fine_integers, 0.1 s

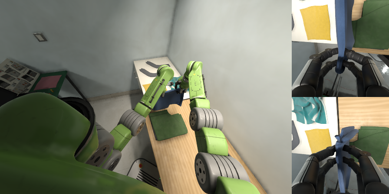R 700 41 1103, 18 15 -97, -75 -62 -23, 3, tips 19 -10 145, 18 9 145, -18 9 145, -18 -9 145. L 584 177 1104, 19 16 -97, -75 -61 -24, 3, tips 18 11 145, 18 -8 144, -18 -11 145, -18 10 144. Base. Camera 107 38 1685, 55 28 -79, 45 -89 0
70004,4058,110316,-26458,12512,-1461,273,1925,-983,14515,1842,890,14482,-1842,939,14498,-1842,-881,14485,58450,17685,110387,-26344,12491,-1498,285,1793,1061,14473,1842,-824,14363,-1842,-1065,14455,-1842,1038,14422,0,0,0

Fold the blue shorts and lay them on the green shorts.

69920,3943,110416,-26444,12472,-1493,0,1865,1243,13255,1842,-2255,12573,-1842,-2242,12577,-1842,2251,12513,58317,17609,110499,-26331,12455,-1518,0,1867,-1114,13280,1842,2019,12682,-1842,2030,12627,-1842,-1988,12643,1468,1368,-4
